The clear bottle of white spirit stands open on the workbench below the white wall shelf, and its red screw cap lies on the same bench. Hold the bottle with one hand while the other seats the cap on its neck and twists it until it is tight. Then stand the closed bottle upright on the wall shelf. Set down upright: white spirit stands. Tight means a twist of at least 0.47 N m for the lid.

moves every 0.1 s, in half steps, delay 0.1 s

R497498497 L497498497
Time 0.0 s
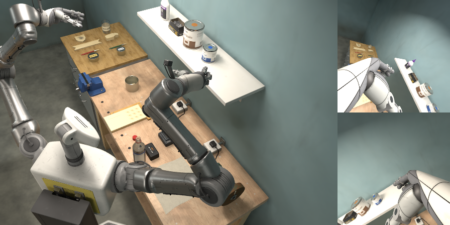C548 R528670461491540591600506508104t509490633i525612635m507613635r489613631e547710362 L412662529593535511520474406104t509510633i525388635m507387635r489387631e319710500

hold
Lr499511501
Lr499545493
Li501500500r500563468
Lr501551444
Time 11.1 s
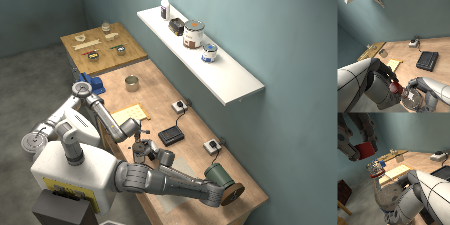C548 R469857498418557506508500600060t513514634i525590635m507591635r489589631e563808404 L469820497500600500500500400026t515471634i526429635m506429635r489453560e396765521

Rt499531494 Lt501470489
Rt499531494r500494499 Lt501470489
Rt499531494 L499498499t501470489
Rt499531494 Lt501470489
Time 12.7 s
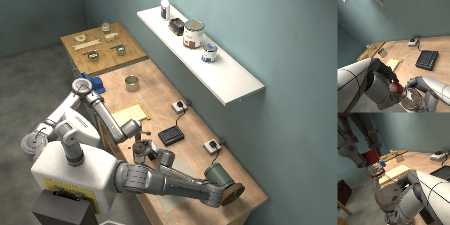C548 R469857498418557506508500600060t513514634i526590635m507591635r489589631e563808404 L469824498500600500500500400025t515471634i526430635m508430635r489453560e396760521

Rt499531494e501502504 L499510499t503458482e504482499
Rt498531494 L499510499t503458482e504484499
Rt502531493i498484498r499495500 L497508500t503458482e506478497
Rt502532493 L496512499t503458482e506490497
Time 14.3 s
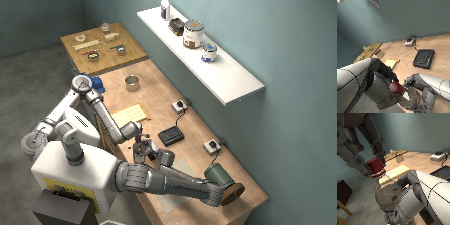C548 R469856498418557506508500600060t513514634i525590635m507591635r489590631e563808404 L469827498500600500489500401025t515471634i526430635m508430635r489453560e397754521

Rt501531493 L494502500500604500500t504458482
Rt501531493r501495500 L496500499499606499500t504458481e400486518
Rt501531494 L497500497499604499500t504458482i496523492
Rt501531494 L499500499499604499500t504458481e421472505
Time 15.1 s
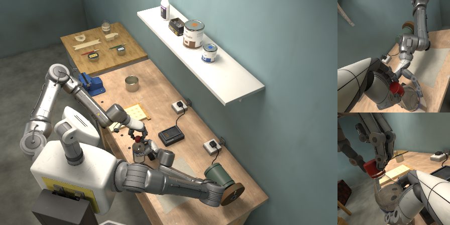C548 R469856498418557506508500600060t513514634i526590635m507591635r489590632e563808404 L469828498499600501400499505025t515471634i527430635m508430635r489453560e369739524

Rt501532494 L504500501497586497500t504458481e656346404
Rt501532494i498484499 L504500504500580497500t504458481e650406410
Rt501532494 L496500501501588501500t504458481
Rt501531493i498483498 L492500500501598501500t504458482i496524491e595512465
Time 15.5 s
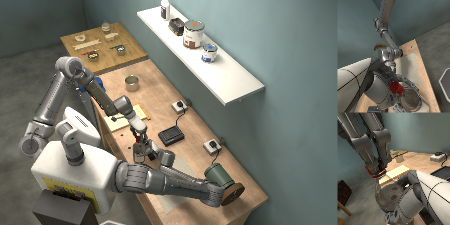C548 R470856498418557507508500600060t513515634i526590635m507591635r489590632e563808404 L470828498501600501423501564025t515471634i527430636m508430635r489453560e394711509

Rt501531493r500495499 L493500499499604501500t504458482e555552502
Rt501531493 L493500499499604501500t504458482e534576523
Rt501531493 L493500499500604503500t504458481i494523491e530584524
Rt501531493 L496500499500604503500t504458481e531592523
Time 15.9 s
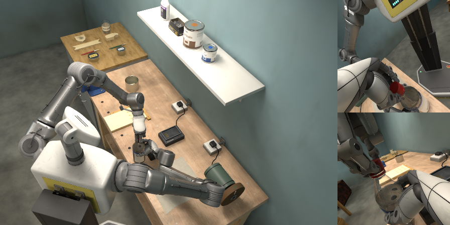C548 R469856498418557507508500600060t513515634i526590635m507591635r489590631e563808404 L469828498501600500486500599025t515471634i528431636m508430635r489453560e407718506

Rt501531493 L497500497501604501500t504458481e535590516
Rt501531493 L497500500501604501500t505458481e541576502
Rt501531493 L497500500501604501500t505458481
Rt501531493 L497500500501600501500t505458481
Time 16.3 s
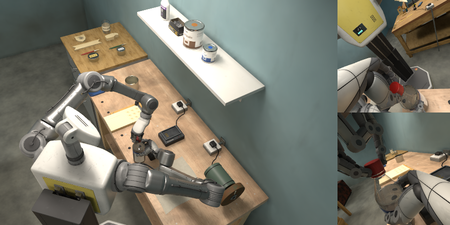C548 R469856498418557507508500600060t513515634i525590635m507591635r489590631e563808404 L469828498501600499558500582025t515471634i526430636m508430635r489453560e413734509

Rt501531493 L497500497501566501500t505458481
Rt501531493 L497500497501526501500t505458481
Rt501531493 Lt505458481
Rt501531493 Lt505458481
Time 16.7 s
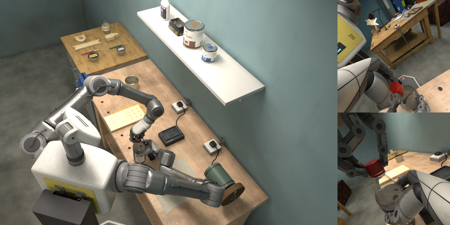C548 R470856498418557507508500600059t513515634i525590635m507591635r489590631e563808404 L469828498500600500584500554025t515471634i526430636m508430635r489453560e421735504

Rt501531493 L496500499501502499500t505458482
Rt501531493 L497500497501516499500t505458482
Rt501531493 L497500497500530500500t505458481
Rt501531493 L497500497500538500500t505458481
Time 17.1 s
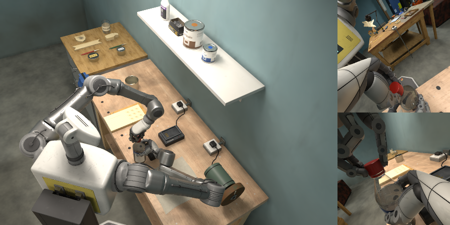C548 R470856498418557506508500600059t513515634i525590635m507591635r489590631e563807404 L469828498500600500588500547025t515471634i526430636m508430635r489453560e421734504

Rt501531493 L497500497500540500500t505458481
Rt501531493 L496500499500540500500t505458481
Rt500531493 L496500499500540500500t505458481
Rt500531493r500495500 L496500499500540500500t505458481e507502493
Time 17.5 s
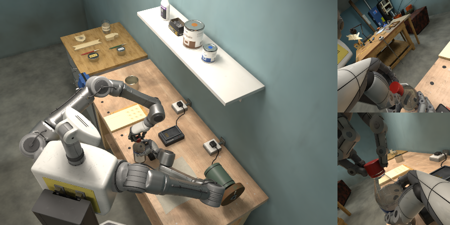C548 R470856498418557507508500600059t513515634i525590635m507591635r489590631e563808404 L469828498500600500598500521025t515471634i526430636m507431635r489453560e424732501

Rt500531493 L496498499501540499500t505458482e504506499
Rt500531493 L496498499501540499500t505458482
Rt500531493 L497500500500538500500t505458482
Rt500531494 L496500499500532500500t505458482
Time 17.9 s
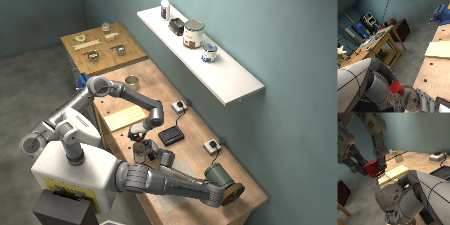C548 R470856498418557507509500600059t513515634i525590635m506591635r489589631e563808404 L469828498500600500600500493025t515471634i525429636m507431635r489453560e425731500

Rt500531494 L497500497500524500500t505458482e503504500
Rt500531494 L497500500500518500500t504458481i497525490m499518491
Rt500531493 L496500501501516499500t504458481e499512507
Rt500531493 L497498500501516499500t504458481
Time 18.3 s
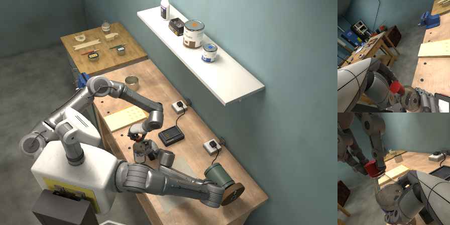C548 R470856498418557508510500600059t513515634i525590635m506591635r489589631e563808403 L469828498500600500598500479025t515471634i524429636m506432635r489453560e425731499

Rt500531493 L496500499500518500500t504458482
Rt499531493 L496500499500518500500t504459482
Rt499531493 L497500497500516500500t504459482
Rt499531493 L497500500500516500500t504459482
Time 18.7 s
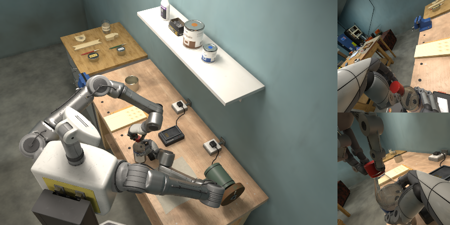C548 R470856498418557508510500600059t513515634i525590635m506591635r489589631e563808403 L469828498500600500595500470025t515471634i524428636m505432635r489453560e425731500

R496502499t499531493 L497500500500518500500t503459482i498527490
Rt499531493 L497498500500518500500t503459482
Rt499531493 L496498499500518500500t503459482
Rt499531493 Lt503459482
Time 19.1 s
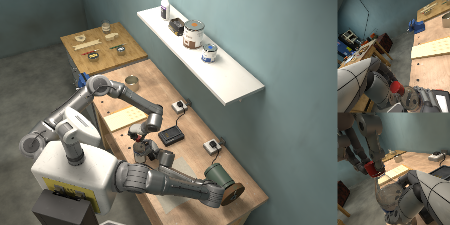C548 R470856498418557508510500599059t513515634i524589635m506591635r489589631e563808403 L469828498500600500592500461024t515471634i523428636m505432635r489453560e425730499

R499498499500500500500t498531493 L497498500500498500500t503459482
Rt498531493 Lt502459482
Rt498531493 Lt502459482
Rt498531493 Lt502459482
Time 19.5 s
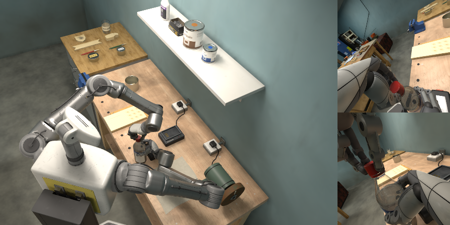C548 R470856498419557509512501599059t513515634i524589635m506591635r489589631e562809403 L469828498500600500593500463024t515471634i523428636m505432635r489453560e425730499

Rt498531493 Lt502459482
Rt498531493 Lt500472491i499518495m501512495
Rt498531493 Lt500493499i500504499m500503499
R496500499t497531493 Lt500501500i500499500m500499500
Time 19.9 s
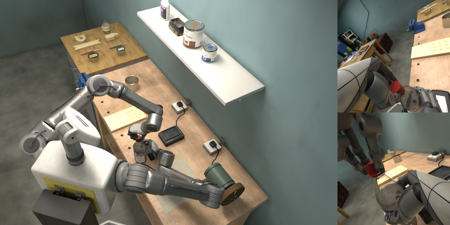C548 R470856498419557509512501599059t513515634i524589635m506591635r489589631e562809403 L469828498500600500593500463025t515471634i524428636m505432635r489453560e425730499

Rt497531493i500484499
Rt497530493 Lm500499500
Rt497530493 Lt500500499i500499500m500499500
Rt497530493 L497496497t500502500i500496500m500496500
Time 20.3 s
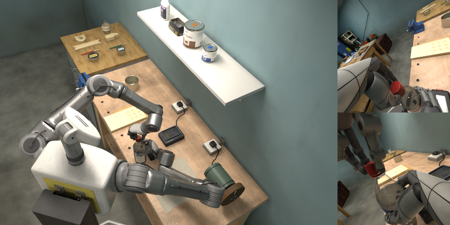C548 R470856498418557508511501599059t513515634i525589636m506592635r489590631e563808403 L469828498500600500592500462029t515474634i524426636m505431635r489453560e425730499

Rt497530493 L497486497t499505500i500493500m501491500r500502504
Rt497531493 L496470499t499508500i501492499m501488500r500503507
Rt497531493 L496448501500498500500t499508500i501492499m501488500r500503507
R496498499t497531493 L494434506500492500500t499506500i501494499m501492500r500501506
